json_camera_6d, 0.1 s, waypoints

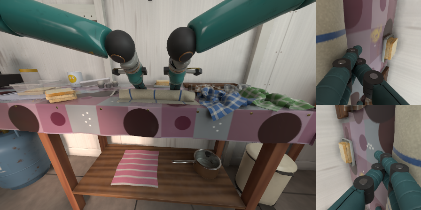R 76 -96 480, 8 20 98, -4 98 -20, 0, tips 0 24 142, 12 18 156, -12 17 156. L -71 -99 493, 9 19 98, 6 -98 19, 0, tips 0 -23 143, 12 -19 157, -12 -18 157. Base. Head 6 20. Camera 938, 0 -94 -34
{"right": {"position": [0.076, -0.096, 0.480], "rotation": [0.996, 0.022, -0.088, -0.039, 0.980, -0.197], "gripper": 0.000, "thumb": [0.000, 0.024, 0.142], "index": [0.012, 0.018, 0.156], "middle": [-0.012, 0.017, 0.156]}, "left": {"position": [-0.071, -0.099, 0.493], "rotation": [-0.994, -0.041, 0.103, 0.061, -0.980, 0.190], "gripper": 0.000, "thumb": [0.000, -0.023, 0.143], "index": [0.012, -0.019, 0.157], "middle": [-0.012, -0.018, 0.157]}, "base": [0.000, 0.000, 0.000], "head": [0.098, 0.352]}

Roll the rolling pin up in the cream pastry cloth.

{"right": {"position": [0.075, -0.093, 0.470], "rotation": [0.996, 0.019, -0.087, -0.036, 0.981, -0.192], "gripper": 0.000, "thumb": [0.000, 0.036, 0.133], "index": [0.012, 0.006, 0.155], "middle": [-0.012, 0.005, 0.154]}, "left": {"position": [-0.073, -0.097, 0.483], "rotation": [-0.994, -0.042, 0.102, 0.060, -0.981, 0.184], "gripper": 0.001, "thumb": [0.000, -0.035, 0.135], "index": [0.012, -0.008, 0.155], "middle": [-0.012, -0.012, 0.156]}, "base": [0.001, 0.000, 0.000], "head": [0.115, 0.345]}
